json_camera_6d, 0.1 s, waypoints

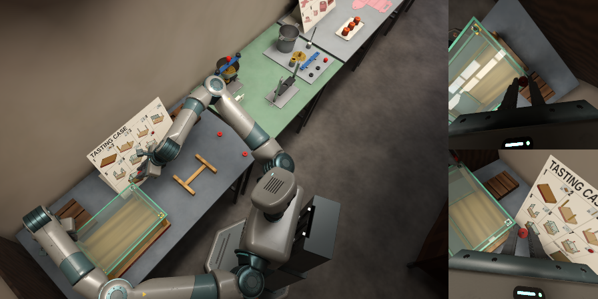R -362 101 1323, -60 39 70, 0 -88 48, 26. L -592 344 1185, -6 48 87, -96 20 -18, 26. Base. Camera 1437, 6 -48 -87
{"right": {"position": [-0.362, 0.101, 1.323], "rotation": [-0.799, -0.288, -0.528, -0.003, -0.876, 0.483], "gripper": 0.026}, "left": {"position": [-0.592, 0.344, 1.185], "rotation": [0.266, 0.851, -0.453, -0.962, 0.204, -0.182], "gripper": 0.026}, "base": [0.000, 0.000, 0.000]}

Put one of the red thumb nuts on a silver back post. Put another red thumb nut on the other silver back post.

{"right": {"position": [-0.390, 0.131, 1.289], "rotation": [-0.783, -0.185, -0.594, -0.151, -0.870, 0.470], "gripper": 0.000}, "left": {"position": [-0.592, 0.346, 1.187], "rotation": [0.265, 0.851, -0.452, -0.962, 0.203, -0.182], "gripper": 0.000}, "base": [0.001, 0.000, 0.000]}
